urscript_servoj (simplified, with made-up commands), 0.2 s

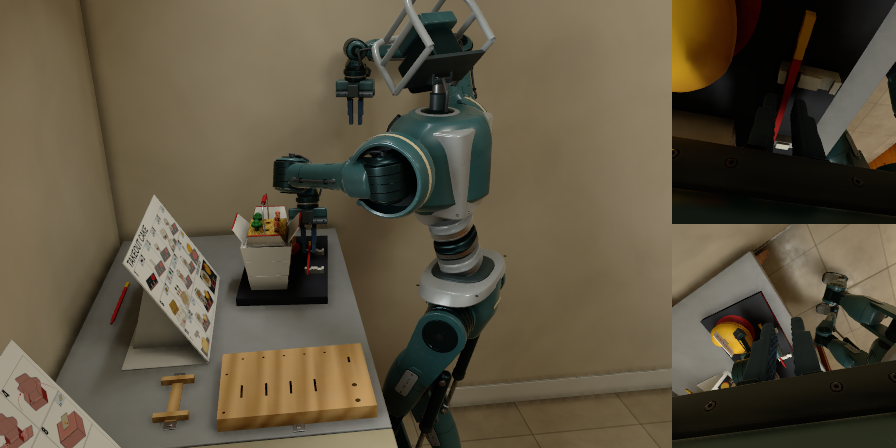R joints 153 53 -137 106 -56 91 -70, 397 -297 386, 0 1 -100, -95 -30 0, 16. L joints 80 -11 -109 57 -86 88 8, 428 -53 53, -16 27 -95, -88 -48 1, 16. Torso joints 434. Base. Camera -480 1391 836, 45 -80 -38, -87 -48 -2
right: servoj([2.6785, 0.9308, -2.3857, 1.8502, -0.9708, 1.5824, -1.2178])
right: rq_move(218)
left: servoj([1.3987, -0.1980, -1.9068, 0.9958, -1.4969, 1.5370, 0.1411])
left: rq_move(218)
set_torso([0.434])
set_base([0.000, 0.000, 0.0000])

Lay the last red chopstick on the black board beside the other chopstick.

left: servoj([1.4263, -0.2574, -1.8789, 0.9059, -1.4732, 1.5838, 0.1029])
set_base([0.000, 0.000, -0.0001])
